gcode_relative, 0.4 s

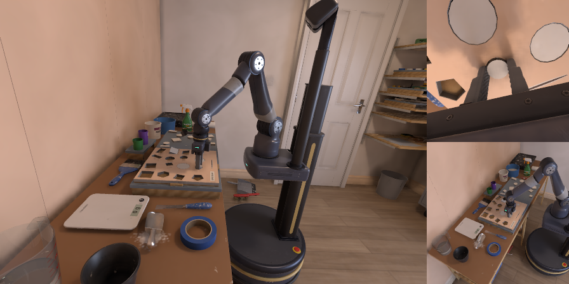R 436 246 81, 0 0 -100, -19 -98 0, 30. Base. Camera 414 1051 484, -4 -94 -34, -100 2 7

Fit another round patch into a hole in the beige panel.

G91 G1 X0.2 Y-0.9 Z0.6 A0.0 B0.0 C0.0 S45.4
